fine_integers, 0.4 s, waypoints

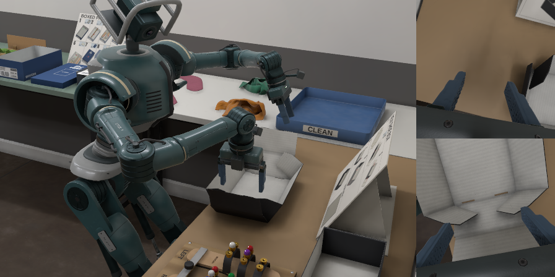R 456 -167 124, 1 17 -98, 100 -1 1, 103. L 477 300 166, 38 0 -92, 0 -100 0, 60. Base. Camera 841 -1483 853, -32 86 -40, 93 36 2
45600,-16697,12434,-21386,-21293,-1976,10284,47659,30015,16596,-30780,-49,-6087,6020,0,0,0

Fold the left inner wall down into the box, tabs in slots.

45605,-16702,12414,-21499,-21194,-1982,10984,47333,28679,15770,-30757,-112,-6039,6020,-39,15,1
